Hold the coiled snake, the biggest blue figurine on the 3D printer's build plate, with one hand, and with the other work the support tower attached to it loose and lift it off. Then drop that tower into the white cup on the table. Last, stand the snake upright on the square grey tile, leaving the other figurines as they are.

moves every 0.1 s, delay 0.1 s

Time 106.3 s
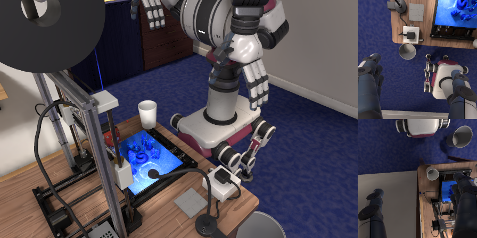C537 R468560479500600500567500426126t500425645i523574647m500574647r477574647e447505556 L534578385500600500433500574126t500576645i523426647m500426647r477426647e540496461

hold
L499501499
L495506498500501502500
L488514495499502504500
L480523492498503506500e504501487
L472530491497503509500e508501482
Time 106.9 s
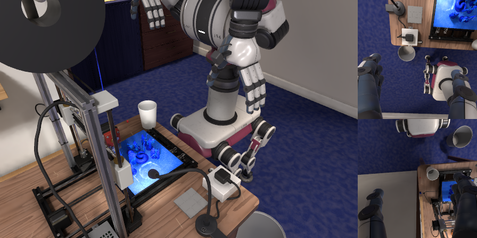C537 R468560479500600500567500426126t500425645i523574647m500574647r477574647e447505556 L531582384496600499434498576126t500576645i523426647m500426647r477426647e541497458

L465536491497503512500e509502477
L458540492496502515500e510503473
L452542495495500517500e513504470
L449540499495498518500e515507467
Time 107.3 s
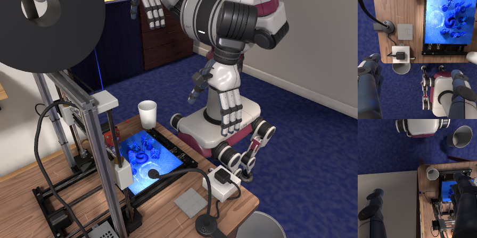C537 R467560479500600500567500426126t500425645i523574647m500574647r477574647e447505556 L515598380479598495438491578126t500576645i523426647m500426647r477426647e544499447

L447536502495495519500e518509465
L448531504495491519500e520511463
L453523507495488517500e523512462
L459516508496486515500e525514462
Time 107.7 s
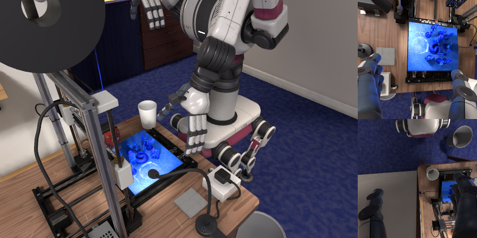C537 R467560479500600500567500426126t500425645i523574647m500574647r477574647e447505556 L492612380456589485435480573126t500576645i523426647m500426647r477426647e551503432

L467510509497484513500
L476505509498482510500e527520464
L485499509499481507500e528520467
L495496508501482504500e529521469
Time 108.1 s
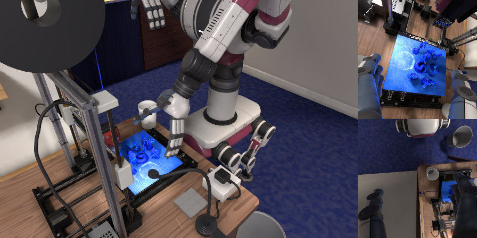C537 R467560479500600500567500426126t500425645i523574647m500574647r477574647e447505556 L480616384448580470423472557126t500576645i523426647m500426647r477426647e561511419

L501493507502483502500e526520474
L506493507502485500500e523519478
L510492507502487499500e520516483
L512492505502489498500e518514486
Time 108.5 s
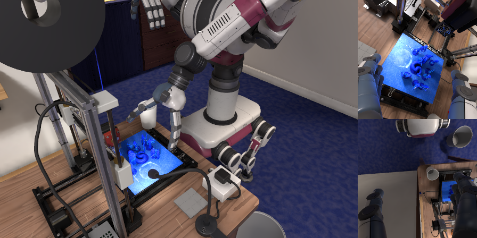C537 R467560479500600500567500426126t500425645i523574647m500574647r477574647e447505556 L481612387456580459411469534126t500576645i523426647m500426647r477426647e571518409

L512493504502491497500e513513489
L509496503502494497500e510508493
L506497502502496499500e507505496
Le503503498
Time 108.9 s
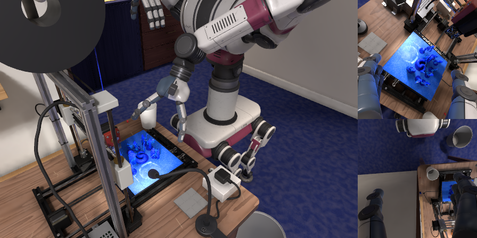C537 R467560479500600500567500426126t500425645i523574647m500574647r477574647e447505556 L485610389463583458408471525126t500576645i523426647m500426647r477426647e576522406

hold
L499500500
hold
hold
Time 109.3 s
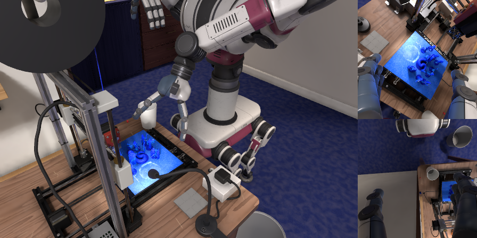C537 R467560479500600500567500426126t500425645i523574647m500574647r477574647e447505556 L486610389463583458407471524126t500576645i523426647m500426647r477426647e576522406

Ri500502499r500502499
Ri500510496r500510496 L500500500
Ri500517491r500517491
Ri500516491r500516491
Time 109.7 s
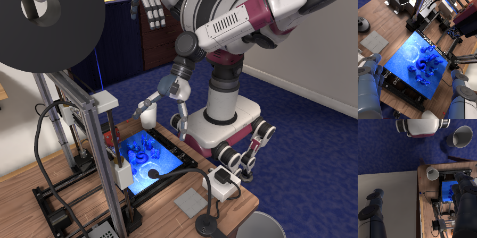C537 R467560479500600500567500426126t500425645i523585642m500574647r477585642e447505556 L486610389463583458407471524126t500576645i523426647m500426647r477426647e576522406

Ri500521486r500521486
hold
hold
hold
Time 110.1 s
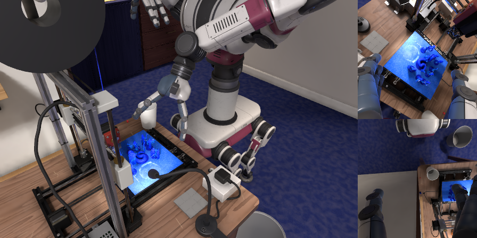C537 R468560479500600500567500426126t500424645i523602630m500574647r477602630e447505556 L486610389463583458407471524126t500576645i523426646m500426647r477426646e576522406

hold
Ri500501499r500501499 Li500498499r500498499
Li500491496r500491496
Li500483491r500483491
Li500481489r500481489
Ri500502498r500502498 Li500480487r500480487
Li500485489r500485489
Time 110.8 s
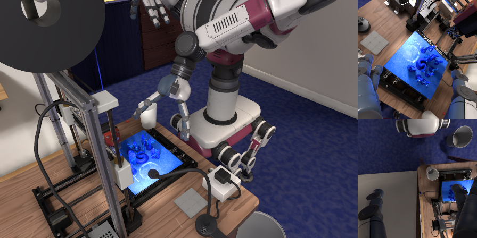C537 R468560479500600500567500426126t500424645i523601631m500574647r477601631e447505556 L486610389463583458407471524126t500576645i523410638m500426647r477410638e576522406

hold
hold
hold
R501505492497494503500t500508500i500502498m500492500r500502498 L497500501500499498500t500491500m500509500
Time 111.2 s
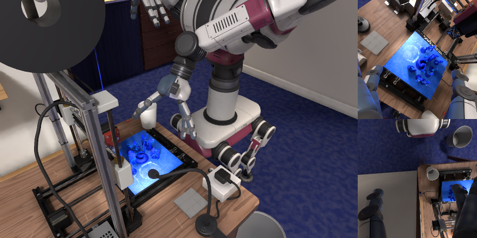C537 R468560479500600500567500426126t500424645i523601631m500574647r477601631e447505556 L486610389463583458407471524126t500576645i523398629m500426647r477398629e576522406

R502511484494487506500t500512500m500488500 L493500502500498497500t500488500m500512500
R503517477490481509500t500511500m500489500 L490500503501497496500t500489500m500511500
R503521472487478510500t500509499i500502498m500490499r500502498 L488500504501496496500t500491499m500511499
R503523471485476509500t500508499m500489499 L487500505501496496500t500492500m500511500
